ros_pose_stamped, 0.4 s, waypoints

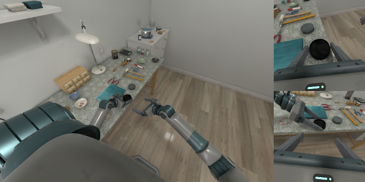R 501 243 75, 20 80 -56, 97 -24 0, 128. L 532 395 18, 82 -6 -57, -7 -100 0, 88. Camera 120 42 733, 56 34 -76, 52 -86 0
right_pose: {position: {x: 0.5010, y: 0.2430, z: 0.0749}, orientation: {x: -0.695, y: -0.545, z: -0.369, w: 0.290}}
right_gripper: {position: 0.1280}
left_pose: {position: {x: 0.5319, y: 0.3948, z: 0.0183}, orientation: {x: 0.886, y: -0.031, z: 0.462, w: 0.016}}
left_gripper: {position: 0.0878}

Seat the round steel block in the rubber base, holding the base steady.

right_pose: {position: {x: 0.5011, y: 0.2430, z: 0.0749}, orientation: {x: -0.695, y: -0.545, z: -0.368, w: 0.290}}
left_pose: {position: {x: 0.5314, y: 0.3950, z: 0.0264}, orientation: {x: 0.886, y: -0.031, z: 0.462, w: 0.016}}
left_gripper: {position: 0.1101}
